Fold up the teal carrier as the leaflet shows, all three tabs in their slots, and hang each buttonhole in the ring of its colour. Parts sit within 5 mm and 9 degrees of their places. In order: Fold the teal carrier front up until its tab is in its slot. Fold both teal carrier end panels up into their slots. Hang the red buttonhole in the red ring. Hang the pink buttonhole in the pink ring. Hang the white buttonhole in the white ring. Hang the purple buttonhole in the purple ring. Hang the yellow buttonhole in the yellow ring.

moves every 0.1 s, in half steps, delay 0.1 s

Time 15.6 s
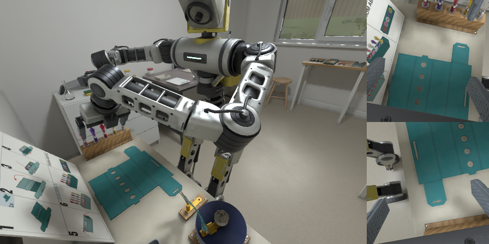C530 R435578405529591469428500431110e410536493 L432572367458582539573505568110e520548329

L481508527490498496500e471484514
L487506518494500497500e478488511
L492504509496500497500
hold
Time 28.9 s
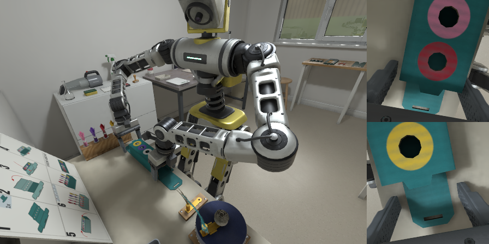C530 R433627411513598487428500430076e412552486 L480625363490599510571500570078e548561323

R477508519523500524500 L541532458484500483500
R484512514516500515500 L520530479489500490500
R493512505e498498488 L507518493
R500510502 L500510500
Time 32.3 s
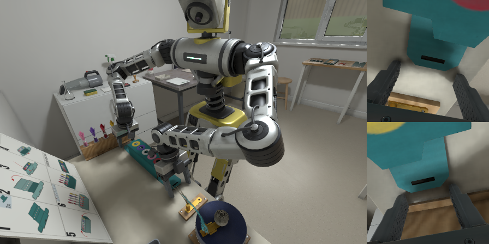C530 R422629422479595521429500430031e410553474 L491629351520596479571501570041e538557324

L500500500500500500490
R500500498 L498500502
R505500495498500498500 L495500505502500500500
R510496489497500495500 L491496509504500503500
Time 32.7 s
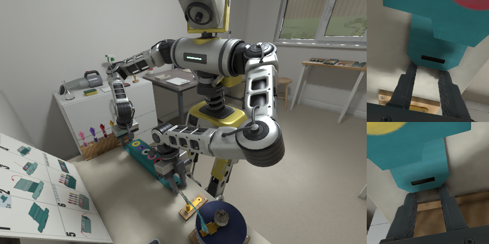C530 R423629421480596521428500430030e410553474 L491629352520596480571500570031e538557324

R512484490 L490484511504500503500
R512468488496500497500 L488470512503500505500
R517462482495500495500 L483462518505500505500
R522462479493498493500 L478460523507500507500
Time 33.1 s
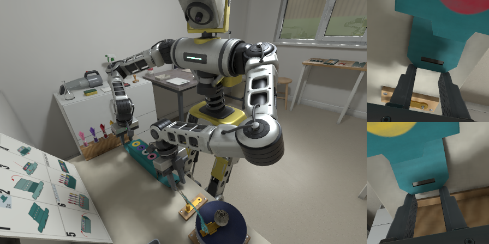C530 R424623420481596520428500430030e410551474 L490624353519596481571500571031e537555323

R529466472491498491500 L471464530509500509500
R534470465488500488500 L466468535512500512500
R541480458480500483500 L459478542519502519500
R544492454476500476500 L454492545524500524500
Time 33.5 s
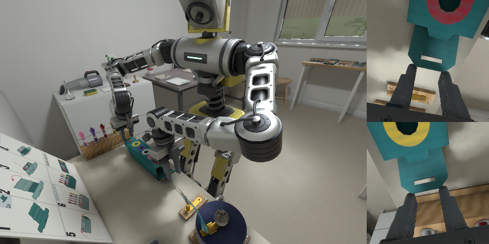C530 R430615414488599512429500430030e409549473 L484616359511599488571500570031e536553323

R537498461476500476500 L461500538524500524500
R531498469477500478500 L469500531523500524500
R521500481486500486500 L478500521514500516500
R509502491 L490502511
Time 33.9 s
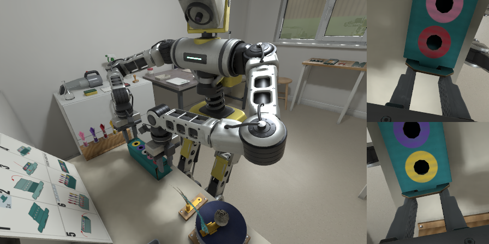C530 R436615408503600498429500430030e410550476 L478616365497600503571500570031e539556323

R507502493496500497500
hold
hold
R497498504 L503500496
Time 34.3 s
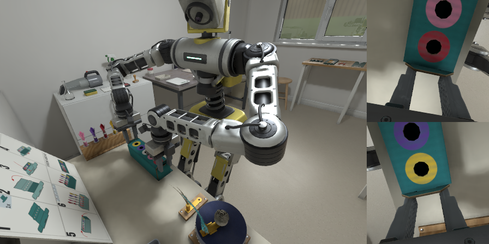C530 R436616407503600497429500430030e410550476 L477616366497600503571500570031e539556323

R488494512498500498497 L512494490504500503497
R481476519495500495500 L514472486504500503500
R477456519489500490500 L512450488507500507500
R469446515482500483500 L509436491514500514500
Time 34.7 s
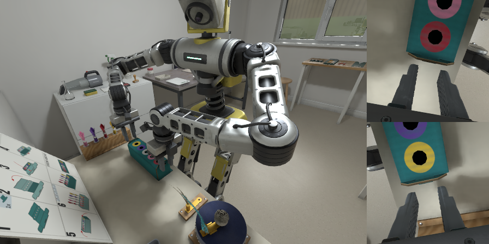C530 R433610411507599493429500430027e410547484 L480610363493600506571500570028e544553321

R462444512477502478500 L509434491519500519540
R454452507476502476500 L505440495523500522540
R449462500476502474500 L503450496526500524540
R448468496474502474500 L502460498526500524518
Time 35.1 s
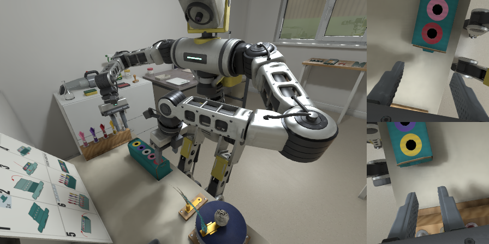C530 R423600412524594475428501431027e413541497 L481597362478595523571500570071e558549318

R448468496474504476500 L502464498526500524500
R445470501473504477500 L500468500526500526500
R440472509475502478500 L500468500526500526500
R431480525479502478500 L500470500524500526500
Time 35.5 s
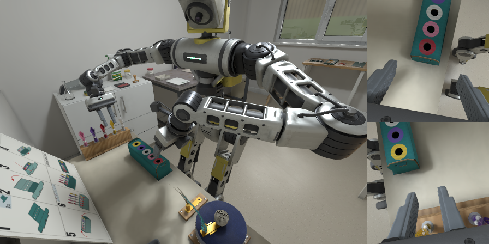C530 R411593413539582457426500433027e415540503 L481590362461583540571500570080e572548319

R425488539482500483500 L500470500524500524500
R436498544 L500470500526500524500
R456502537496500497500 L500468498526500526500
R478504523e501494504 L503468496526500526500
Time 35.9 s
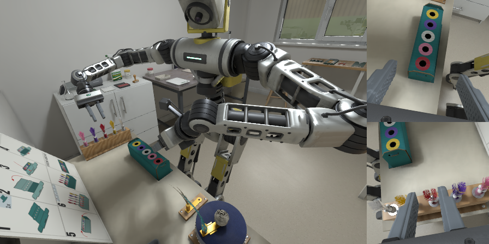C530 R398592421545574450426500433027e416540505 L481583362446565554571500570080e582548322

R492502509e500490502 L502470498524500524500
Re500498500 L502472498523500524500
L502474498521500522500
L502484498514500512500
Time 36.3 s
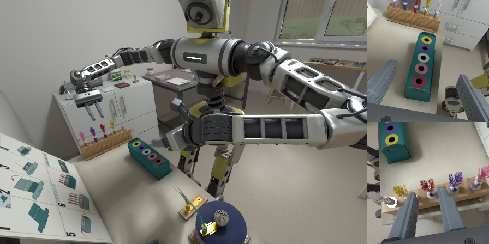C530 R397592422545574450426500433027e416540506 L482577361437544563571500570080e589548325

L500494500
hold
hold
R500524498
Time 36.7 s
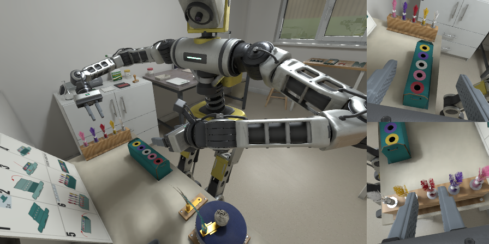C530 R397592422545574450426500433027e416540506 L482576361436542565571500571080e589548325

R501550496
R506572489
R513578482
R520566479
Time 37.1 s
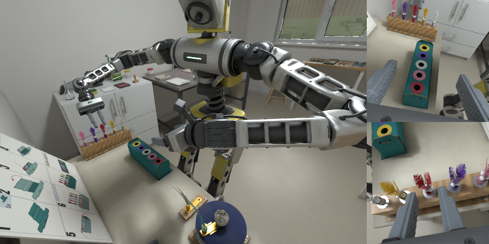C530 R398606420545574451426500433027e415544502 L482576361436542565571500570080e589548325

R520546479
R515526484
R508512491500500500485
R503504496
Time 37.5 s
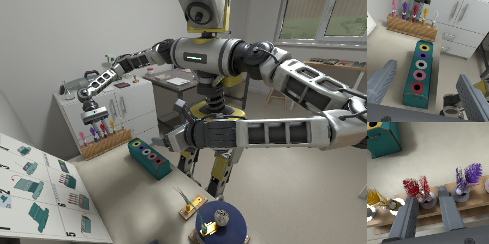C530 R401612416545574450426500433016e415547500 L482576361436542565571500570080e589548325

hold
R500502500
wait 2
R500474500
R500444498
R500414498
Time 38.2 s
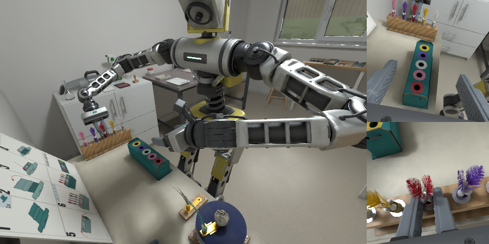C530 R402609416545574451426500433015e415545501 L482576361436542565571500570080e589548325

R505402495e499460516
R521426481e497472506
R540462464500498500500
R564486452
